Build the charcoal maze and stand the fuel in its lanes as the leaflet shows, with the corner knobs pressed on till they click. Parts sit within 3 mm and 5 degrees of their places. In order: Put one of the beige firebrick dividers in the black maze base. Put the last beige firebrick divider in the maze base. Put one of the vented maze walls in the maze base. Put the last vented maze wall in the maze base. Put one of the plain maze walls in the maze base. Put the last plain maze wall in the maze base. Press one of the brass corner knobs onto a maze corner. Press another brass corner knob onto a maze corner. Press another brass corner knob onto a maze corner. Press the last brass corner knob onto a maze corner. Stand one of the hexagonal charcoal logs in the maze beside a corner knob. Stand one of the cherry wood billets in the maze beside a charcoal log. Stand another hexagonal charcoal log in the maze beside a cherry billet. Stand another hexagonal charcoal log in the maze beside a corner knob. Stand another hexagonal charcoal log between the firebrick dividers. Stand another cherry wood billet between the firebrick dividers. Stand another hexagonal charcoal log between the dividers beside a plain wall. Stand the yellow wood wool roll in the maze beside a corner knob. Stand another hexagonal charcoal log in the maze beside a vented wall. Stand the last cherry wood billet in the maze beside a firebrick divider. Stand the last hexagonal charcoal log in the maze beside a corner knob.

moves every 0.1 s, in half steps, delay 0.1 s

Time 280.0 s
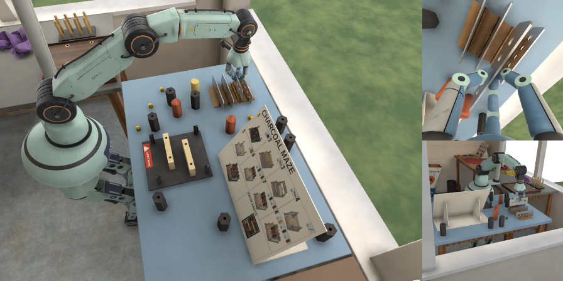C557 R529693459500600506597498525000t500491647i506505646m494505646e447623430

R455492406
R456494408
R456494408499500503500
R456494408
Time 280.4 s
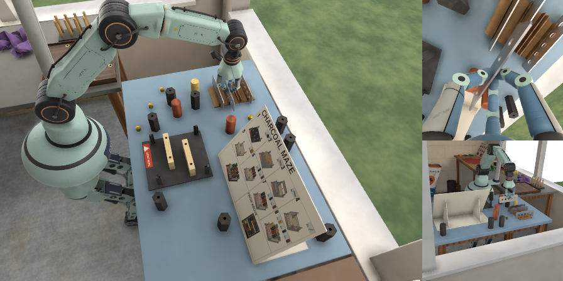C557 R520692439501600507597498525000t500491647i506505646m494505646e437608420

R458494407
R458496407
R456496408
R455496406
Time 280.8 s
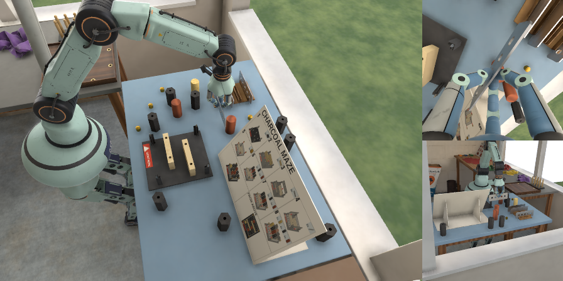C557 R511691419500600506597498525000t500491647i506505646m494505646e429600412

R455494406
R457496410
R462508421
R469522431497502503500
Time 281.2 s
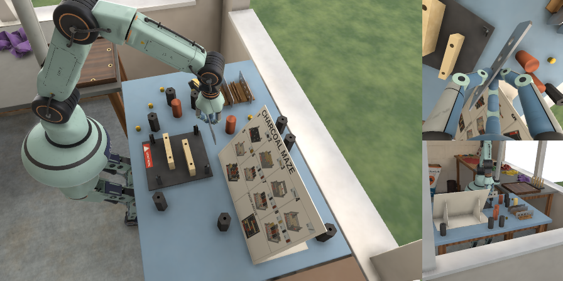C557 R501690399500600506597498525000t500491647i506505646m494505646e422595406

R480532456
R492532482498500501500
R497520497
R500506500
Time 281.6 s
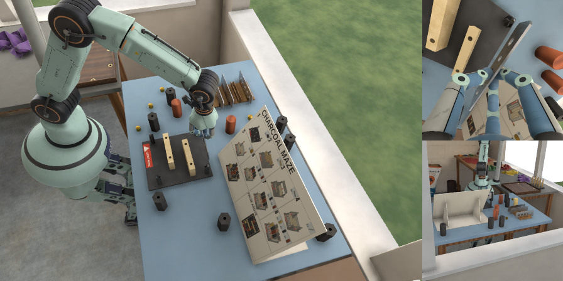C557 R496696389499600505597500524000t500491647i506505646m494505646e422595403

hold
hold
R499504498506500508500
R498512495509498516500
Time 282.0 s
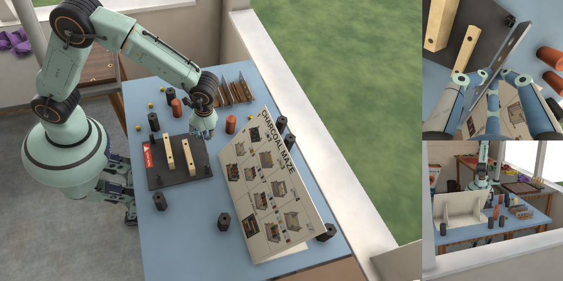C557 R496697389499600505597500524000t500491647i506505646m494505646e422595403

R499520494508498512500
R502524499
R499520503
R498516501
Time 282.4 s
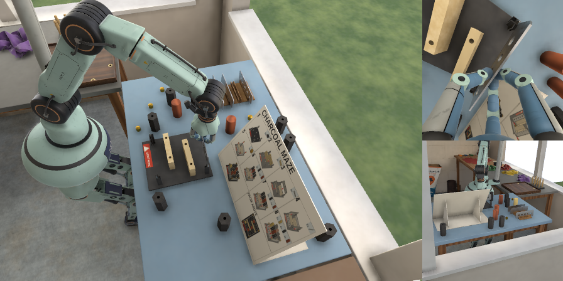C557 R496701388491599510597506525000t500491647i506505646m494505646e427599401

R500510496
R502506495497500499500
R500512500490500498500
R499518507483500497500
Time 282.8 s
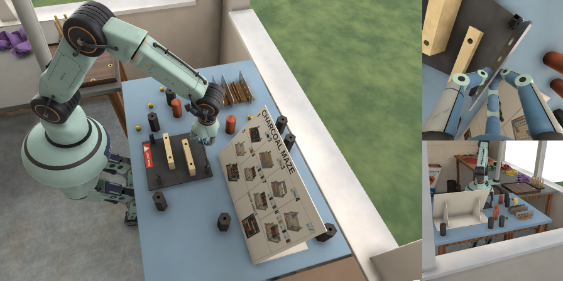C557 R496704388492599509597506525000t500491647i506505646m494505646e428600401

R500514504488500497500
hold
hold
R500498500
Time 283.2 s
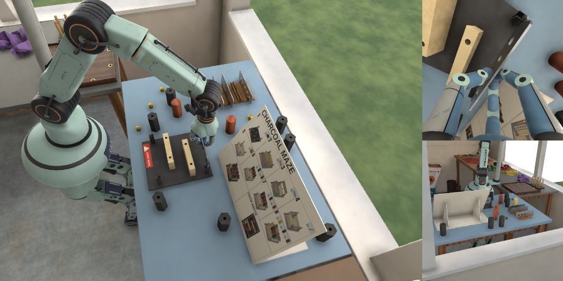C557 R496707388493600502597506524000t500491647i506505646m494505646e428599403

R500500500
R500512500
R498524501
R498534501
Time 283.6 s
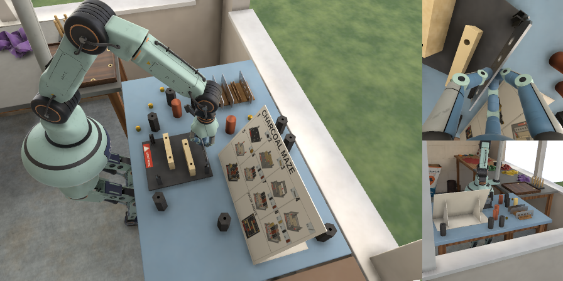C557 R496709389493600502597506524000t500491647i506505646m494505646e429600403

R498536501
R498534501
R500524500
R500512500
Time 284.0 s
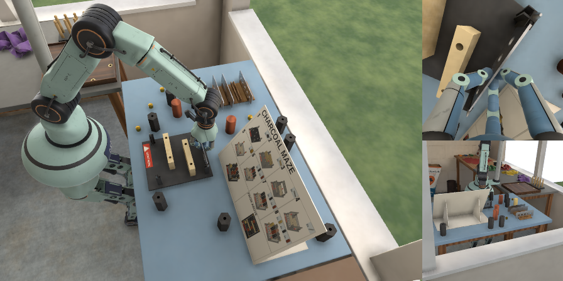C557 R496716389493600502597506525000t500491647i506505646m494505646e432602402

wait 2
R500502500t500511494i490492493m510493493
Rt500502497i498497497m502497497
Rt500492499i508503500m492503500
Rt500489500i511505501m489505501
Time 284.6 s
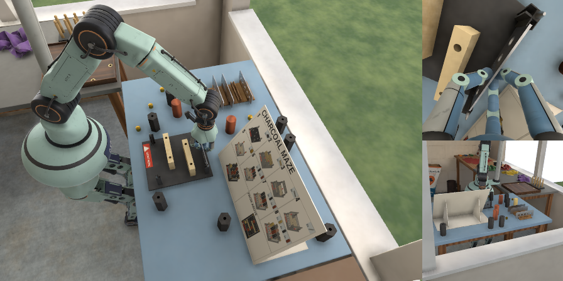C557 R496717389493600502597506525001t500491647i506505646m494505646e432603402

Rt500489500i512505501m488505501
Rt500495500i507503501m493503501
Rt500499500i503501500m498501500
hold
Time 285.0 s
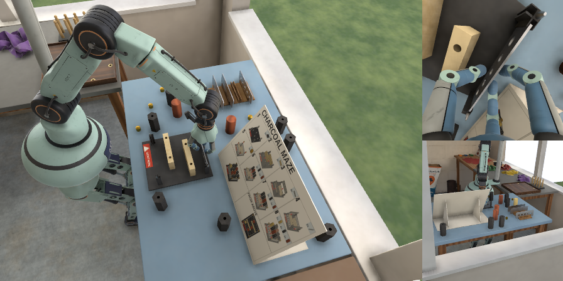C557 R496717389493600502597506525025t500479646i517510647m483510646e433603402

R500490500
R500474500i499500500
R501454502
R502432504
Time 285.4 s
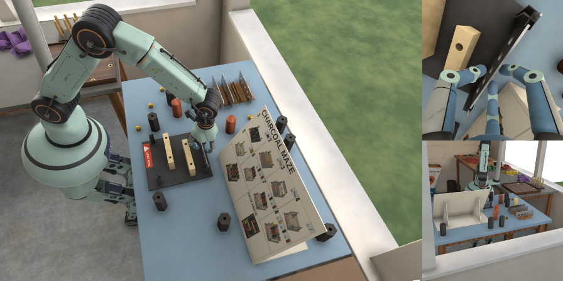C557 R496715389493600502597506525025t500480647i518510647m483510646e431602402

R511426519499500498500t500499500i501500500m499500500
R525440546
R540466568500500496500
R549490583502500495500
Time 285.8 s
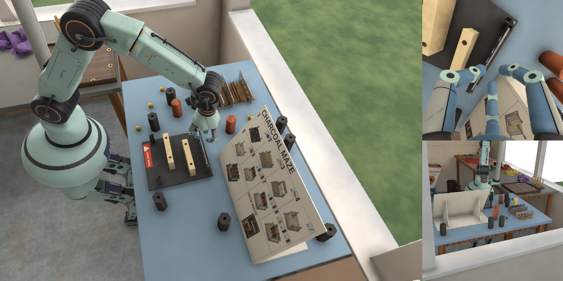C557 R498701394495600501597505525025t500479647i518510647m482510646e427598405

R549502590501500493500
R550506591501500493500
R550506591503500492500
R550506591503500492500
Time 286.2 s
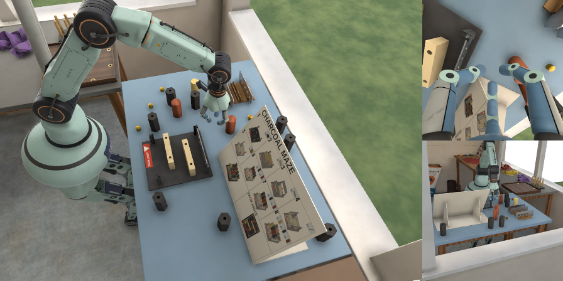C557 R509700412499600501597501525026t500479647i518510647m482510646e431602411

R552506591503500492500
R549506590503500492500
R550506591503500492500
R550506591501500493500
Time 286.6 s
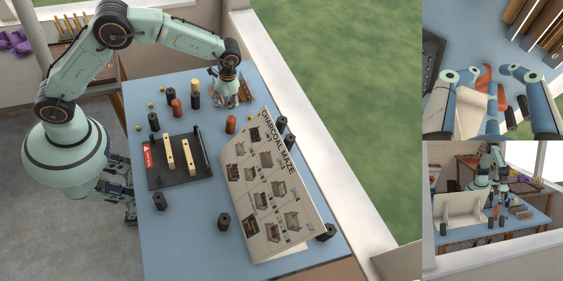C557 R520701432504600503597495524026t500479647i518510647m482510646e437608418

R549506590501500493500
R550506591503500492500
R552506591502500490500
R552506591502500490500
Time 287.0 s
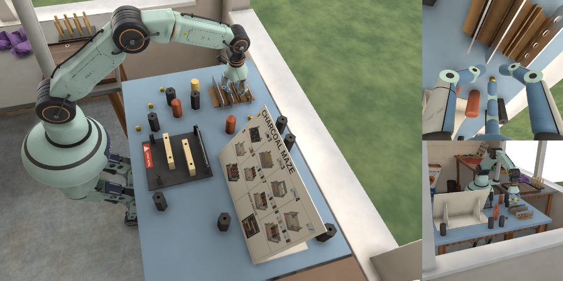C557 R531702452509600504597491524026t500479647i518510647m482510646e445619427

R549506588503500492500
R546508582501500493500
R538514564
R522524538
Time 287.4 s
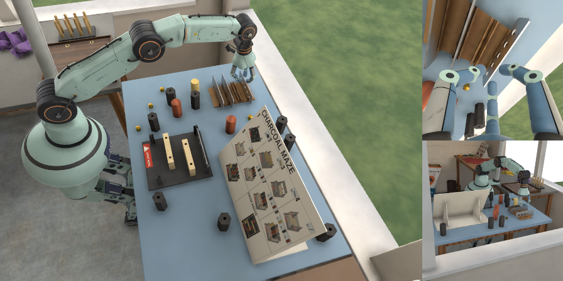C557 R542703471514599505596486524026t500479647i518510647m482510646e452637437

R509524516
R503512503
hold
hold
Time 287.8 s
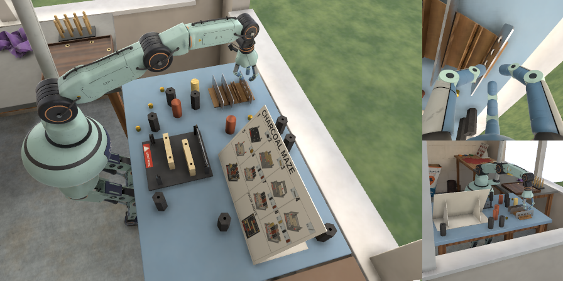C557 R545707476514599505596485524026t500479647i518510647m482510646e455649441

hold
R504510494
R506524489501498502500
R508536488
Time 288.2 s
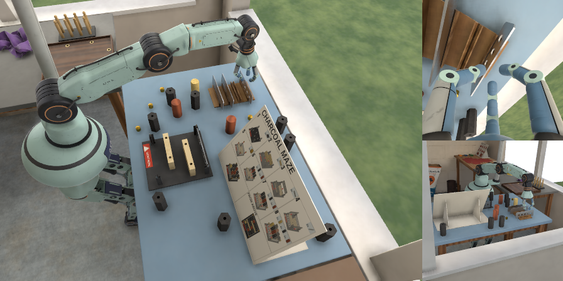C557 R545709475514599505596485524026t500479647i518510647m482510646e455649441

R507542490
R502540495
R499532498
R500518500
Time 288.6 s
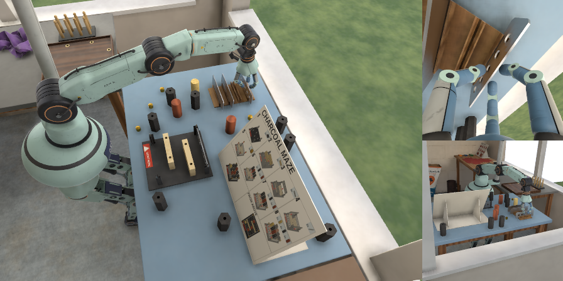C557 R546717473514599505596486525026t500479647i518510647m482510646e456652440

hold
hold
Rt500505500i495498500m504498500
hold
Rt500505500i495498500m504498500
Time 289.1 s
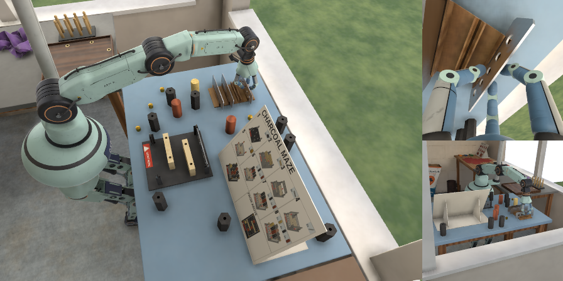C557 R546718473514599505596485525024t500480647i517510647m482510646e456652440

Rt500505500i495497500m504498500
Rt500505500i496497500m504498500
Rt500505500i495497500m504498500
Rt500505500i495497500m504498500
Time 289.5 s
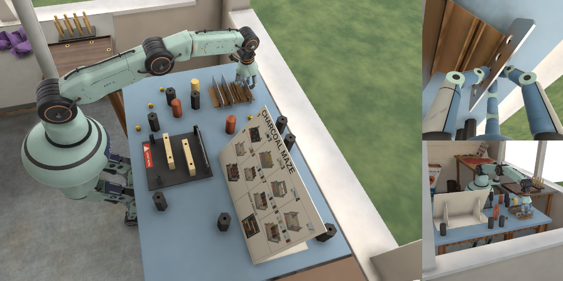C557 R546718473514599505596485525012t500487647i511507647m487507646e456652440

Rt500500499i495497500m504498500
Rt500499499i495496499m504497500
Rm504497500
Rm505497500
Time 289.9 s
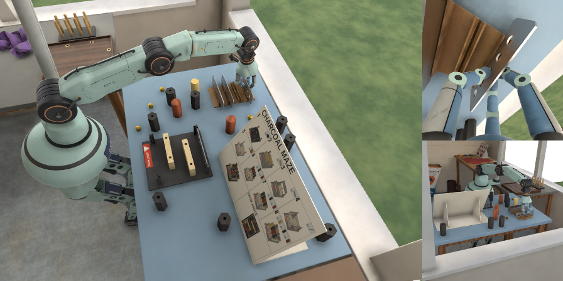C557 R546718473514599505596485525004t500488647i507504648m491505647e456652440

Rt500503499i496498498m503499498
Rt500507497i490495494m508496494
Rt500511495i485492491m512493491
R500496500t500511495i485492490m513493491
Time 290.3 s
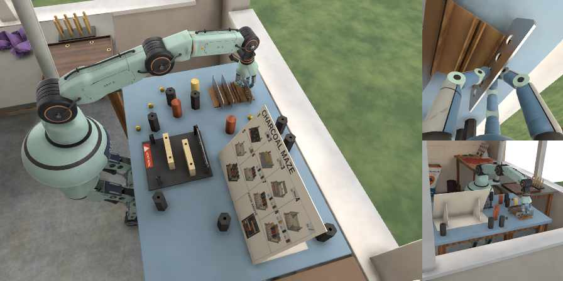C557 R546718473514599505596485525002t500488646i506503647m493503646e456652440

R500482500
R499464498t500510495
R499446498
R496430495501500497500
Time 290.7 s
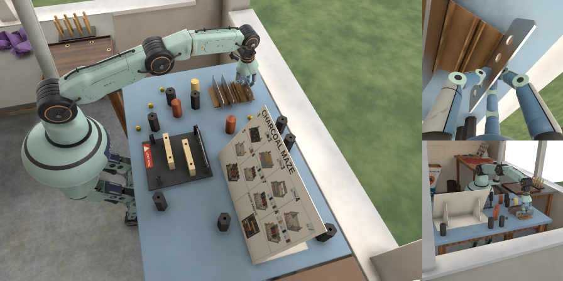C557 R546715473514599505596485525000t500489646i505502647m494503646e456651439

R481418482502500495500
R464412464502500495500
R444432444
R432458432501500502500
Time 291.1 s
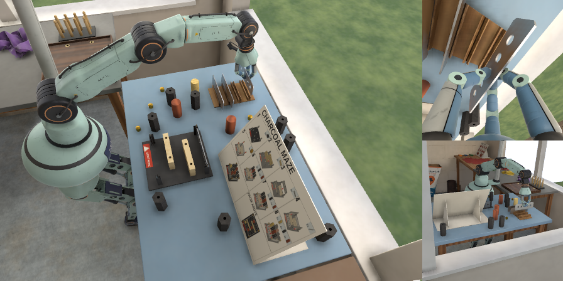C557 R542699469517598506595482524000t500489646i505502647m494503646e450633436

R427480426500500504500
R422490421501500506500
R421494422501500506500
R421494422499500507500
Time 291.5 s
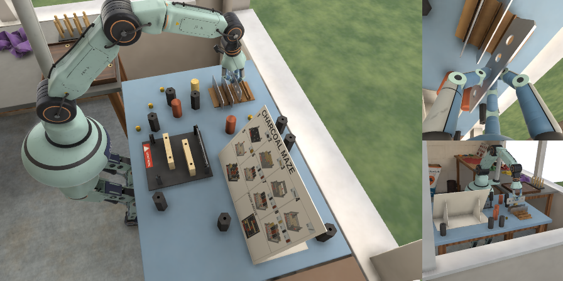C557 R527693454516598507595483524000t500489646i505502647m494503646e437610426

R423496423499500507500
R425496422499500507500
R422494421499500507500
R422494421499500507500
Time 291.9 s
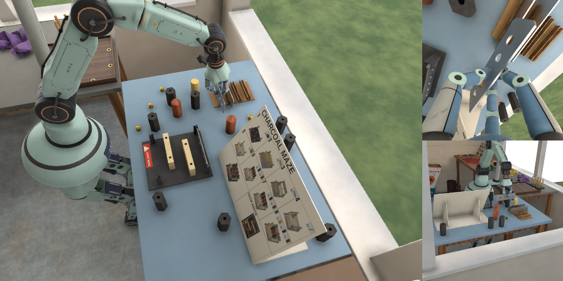C557 R510692437513599507596486524000t500489646i505502647m494503646e424597418

R423494423499500507500
R423496423499500507500
R425496422497500508500
R425494422497500508500
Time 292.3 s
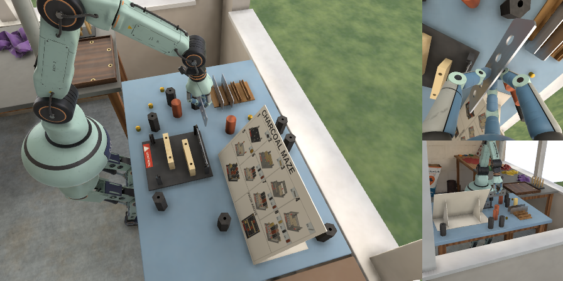C557 R493692420509599507596490524000t500489646i505502647m494503646e411589412

R423494423499500507500
R423496423
R425496422499500507500
R425494422
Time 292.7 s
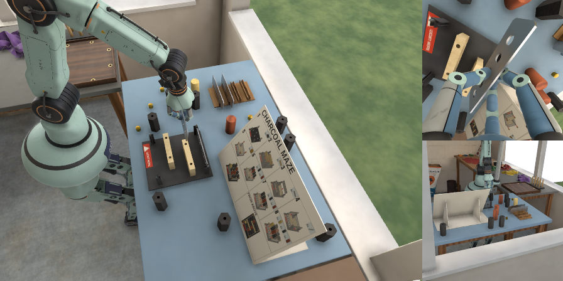C557 R476691403506600507597493525000t500489646i505502647m494503646e399584409

R424494420499500507500
R426496424499500507500
R433508429499500507500
R441520437498500505500
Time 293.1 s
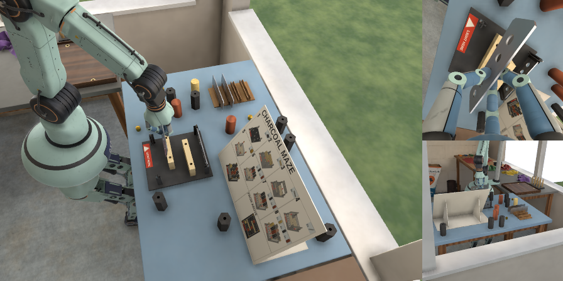C557 R460690387502600507597497524000t500489646i505502647m494503646e391582409

R464530459
R483534481497500503500
R498522495
hold
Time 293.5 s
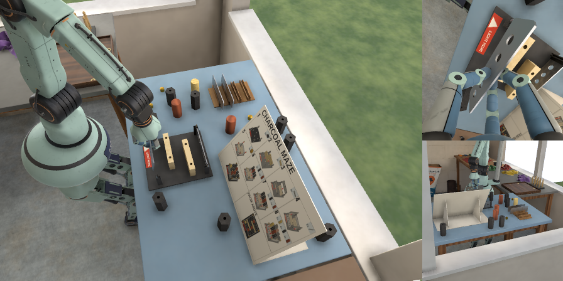C557 R451696378500600506597499524000t500489646i505502647m494503646e391582408

hold
hold
R497512499512500479500
R496524495522502461500
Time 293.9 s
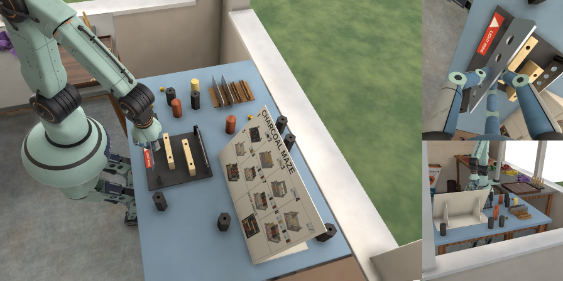C557 R451697377499600505597500524000t500489646i505502647m494503646e392582408

R494528492515504469500
R498526495
R500522500
R500516500
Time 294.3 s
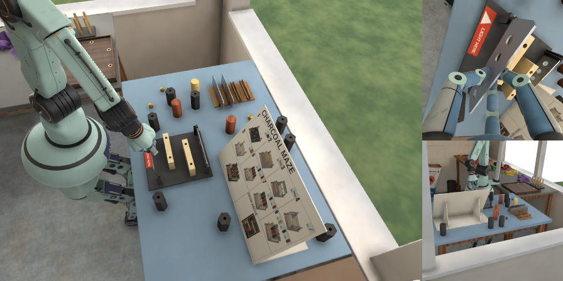C557 R451703377518597515595479522000t500489646i505502647m494503646e392582407

R501508497
R500506496497500499500
R500512500490500498500
R498518505485500496500
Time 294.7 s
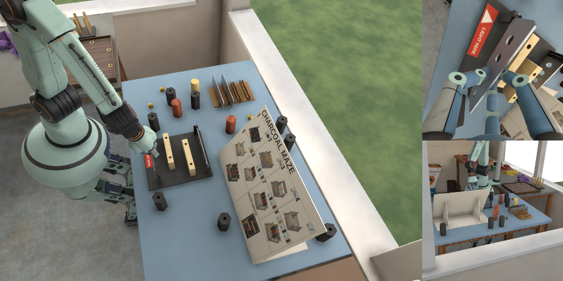C557 R451706376518597514595479522000t500489646i505502647m494503646e393583406

R500514504488500497500
hold
hold
hold
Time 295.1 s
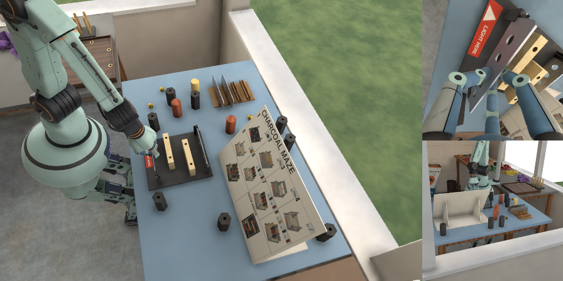C557 R451708377520598507595479524000t500489646i505502646m494503646e393582407

R498512501
R496526502500498500500
R496534502
R498536501
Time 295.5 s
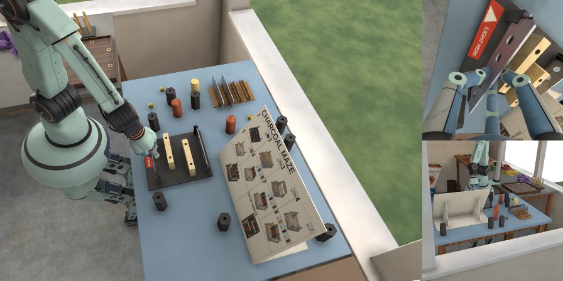C557 R451711377520598507595479524000t500489646i505502646m494503646e395583406

R498532501i486492491
R498524501
R498512501
hold
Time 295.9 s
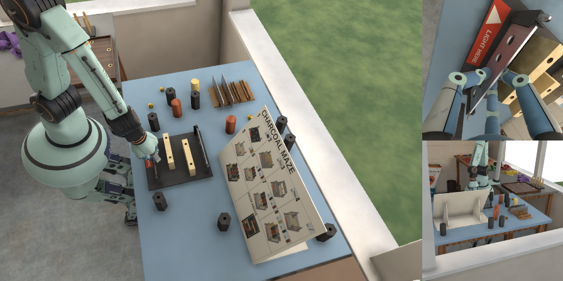C557 R451718377520598507595479525000t500489646i505503646m494503646e401585402

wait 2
R498500501t500508496i488493492m511494493
Rt500501498i498499496m502499497
Rt500494500i509505499m493505500
Rt500491501i512507500m489507501
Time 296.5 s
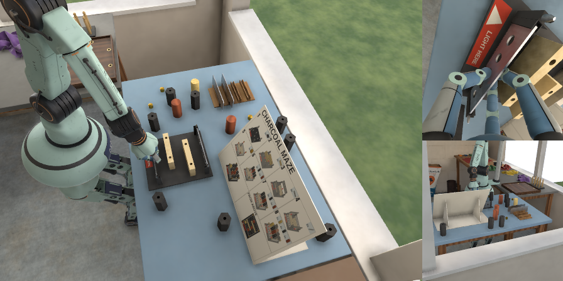C557 R451719377520598507595479525000t500489646i505503646m493503646e401585402

Rt500491501i512506501
Rt500496500
Rt500499500i503501501
hold
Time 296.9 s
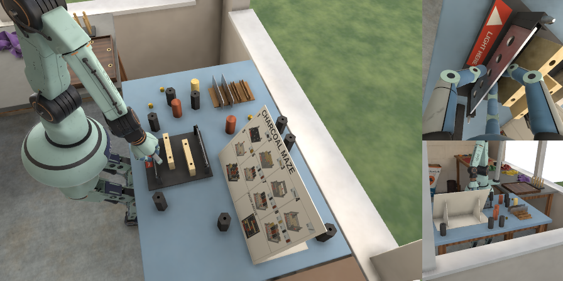C557 R450719377520598507595479525024t500480646i517510646m483510646e401585402

R500492500
R500476500
R502454499
R503432501
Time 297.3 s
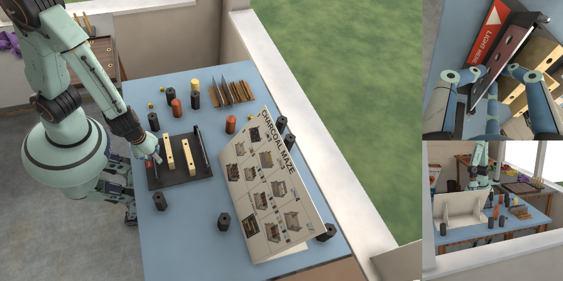C557 R450716377520598507595479525025t500480646i518510647m482510647e399584403

R511432515t500499500i500501500
R526448539499500503500
R543472562500500504500
R554488576500500504500
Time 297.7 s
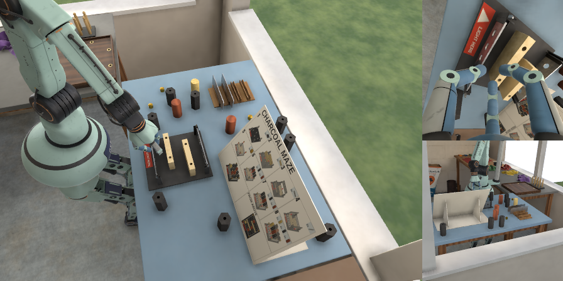C557 R453703381519598506595480525025t500479647i518510647m482510647e388581409

R560496585498500505500
R561498586498500505500
R560500589500500504500
R560500589500500504500
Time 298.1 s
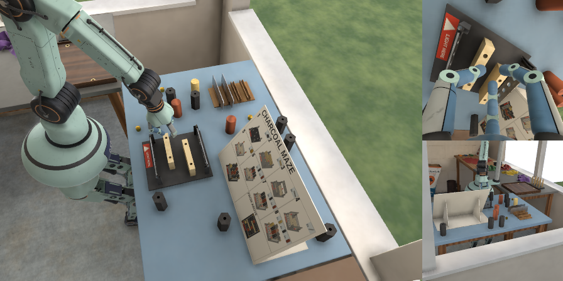C557 R465701398515599504596484525025t500479647i518511647m482510647e392582410

R561500586500500504500
R562500588500500504500
R562500588500500504500
R559500587500500504500
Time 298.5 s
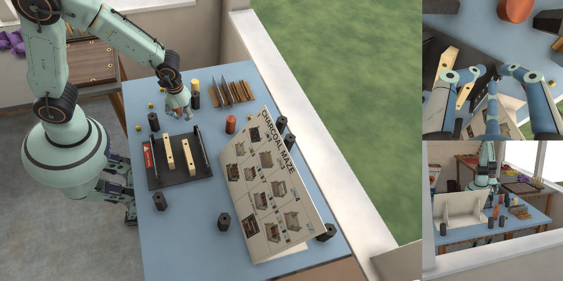C557 R478701417511599503596488524025t500479647i518511647m482510647e403586412

R560502589501500506500
R562500588501500506500
R561500586500498504500
R559500587499498503500
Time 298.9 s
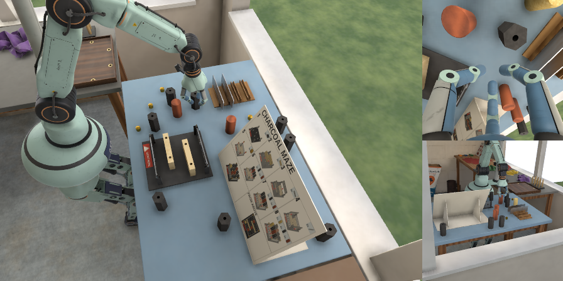C557 R491701436506600502597493524025t500479647i518511647m482510647e416592418

R559500587500500504500
R561500586500500504500
R557508582500500504500
R550520572499500503500
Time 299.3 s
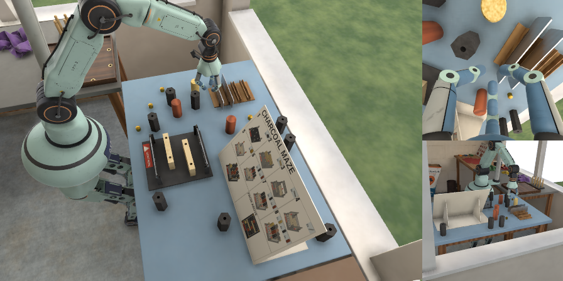C557 R504700455502600501597497525025t500479647i518511647m482510647e429603427

R537530553
R520534528500500500500
R506528508
R501514502
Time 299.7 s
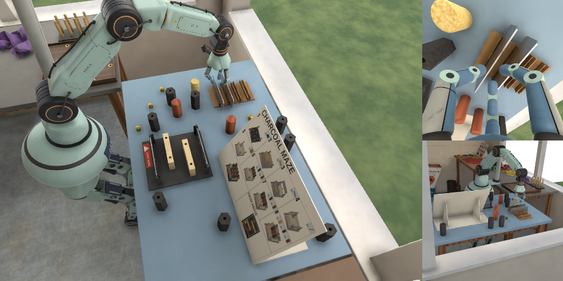C557 R512706467500600500597500525025t500479647i518511647m482510647e438614434

hold
hold
hold
R501508493
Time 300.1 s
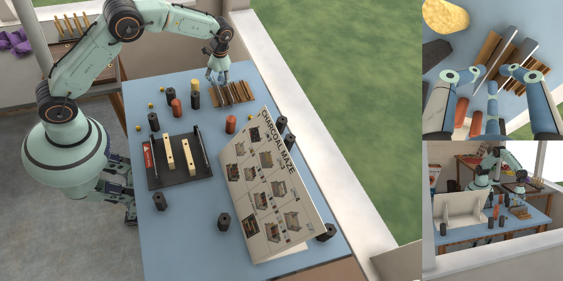C557 R512708467501600500597499525025t500479647i518511647m482510647e438614435

R503518488501500502500
R504530489
R504536494
R501536497
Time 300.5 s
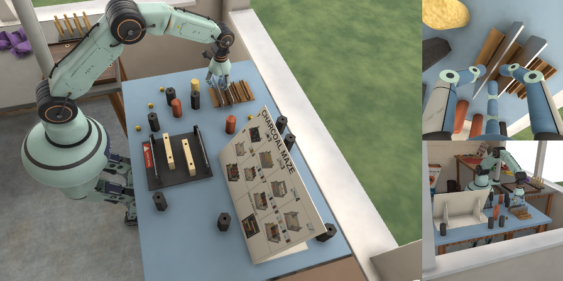C557 R513712465500600500597500525025t500479647i518511647m482510647e440616434

R499528498t500505500i495497500m504497500
R499514498
R500504500t500505500i495497500m504497500
Rt500505500i495497500m505497500
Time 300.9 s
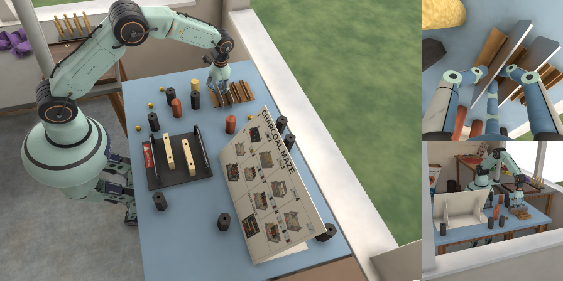C557 R513717465500600500597500525017t500483647i514509647m485508647e441618435

Rt500505500i495497500m505498500
Rt500505500i495497500m505498500
Rt500505500i495496500m505497500
Rt500501500i495496499m505497500
